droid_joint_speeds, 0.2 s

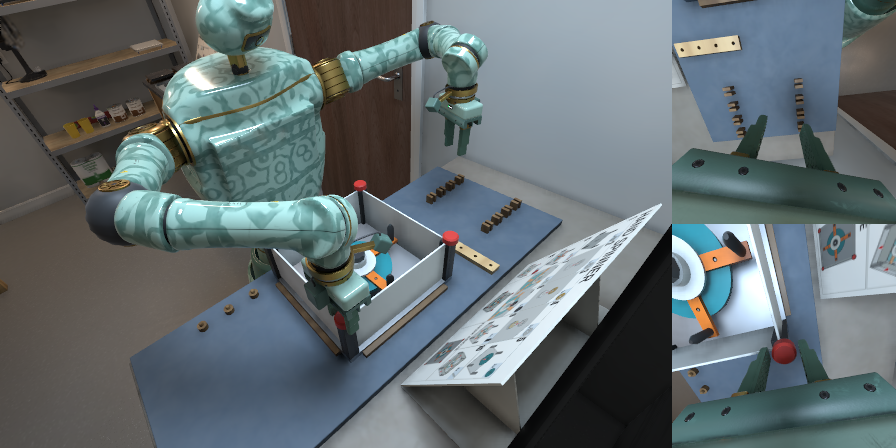R joints 112 24 -103 74 -109 101 -72, 595 -146 955, 0 1 -100, 100 -1 0, 40. L joints 127 74 -107 116 -119 116 72, 428 366 1000, 0 0 -100, -94 34 0, 46. Torso joints 260. Base. Camera 893 -313 1452, -65 40 -65, 62 78 -13

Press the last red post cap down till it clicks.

[0.07, 0.00, 0.00, -0.01, 0.02, 0.07, -0.04, 0.64, 0.00, 0.00, 0.00, 0.00, 0.00, 0.00, 0.00, 0.58, 0.000, 0.000, 0.000, 0.00]
